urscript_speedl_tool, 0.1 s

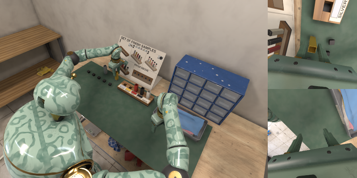R 168 722 426, -1 100 0, 85 1 53, 66. L -99 805 941, 0 100 0, -65 0 -76, 33. Base. Camera 884, 3 72 69, 100 -5 0

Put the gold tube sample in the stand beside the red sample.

speedl(in_tool([0.000, 0.000, 0.000, 0.00, 0.00, 0.00]), a=5) # right
rq_move(101) # right
speedl(in_tool([0.000, 0.004, 0.028, 0.00, 0.00, 0.00]), a=5) # left
rq_move(178) # left
set_base([0.000, 0.000, 0.00])
